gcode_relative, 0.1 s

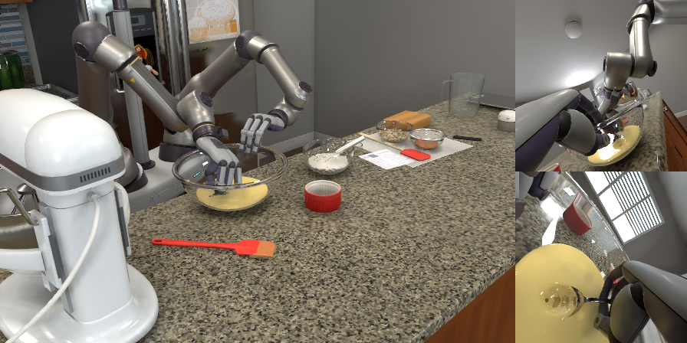R 530 -315 28, 5 -39 -92, 96 -25 15, 0, tips 17 43 113, 23 53 113, 5 31 98, -10 29 100. L 499 -138 86, -2 -77 -63, -15 63 -76, 4, tips 17 -43 137, 24 -67 138, 5 -60 138, -13 -67 134. Camera 1148 -1169 542, -47 79 -39, 87 50 -4

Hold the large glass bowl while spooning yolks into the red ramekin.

T1 G91 G1 X-0.7 Y1.1 Z10.8 A2.6 B0.9 C-0.2 S0.1
T2 G91 G1 X0.0 Y0.0 Z0.0 A0.0 B0.0 C0.0 S0.0
